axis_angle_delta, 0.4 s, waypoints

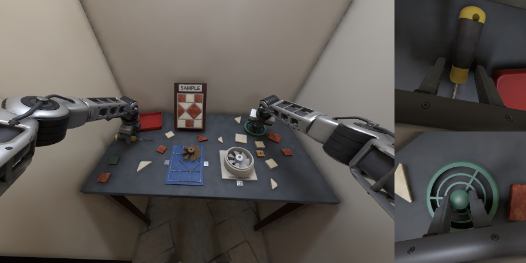R 657 -326 36, 39 -15 -91, -37 -93 -1, 27. L 584 342 19, 2 28 -96, 100 -7 0, 46. Base. Head 0 45. Camera 121 0 525, 71 0 -71, 0 -100 0

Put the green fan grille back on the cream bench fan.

right position: 0.0 -0.1 2.7; rotation: 0.00 -0.25 0.97 0.1; gripper: 1.7
left position: -0.1 0.1 0.1; rotation: -0.90 -0.37 0.24 0.2
base: 0.0 0.0 0.0
